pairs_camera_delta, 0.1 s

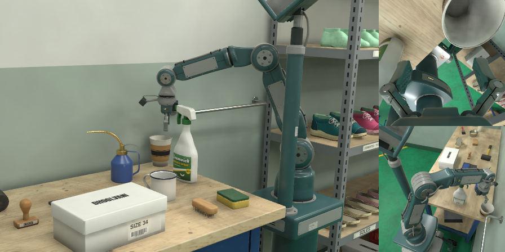R -87 6 1858, -2 95 32, 3 -32 95, 70. Base. Camera 551, 3 -98 -20

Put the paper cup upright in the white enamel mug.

position x=+0 y=-1 z=+0 rotation rx=-0.1 ry=+0.1 rz=+0.2 | base forward=+0 left=+0 turn_left=+0.0
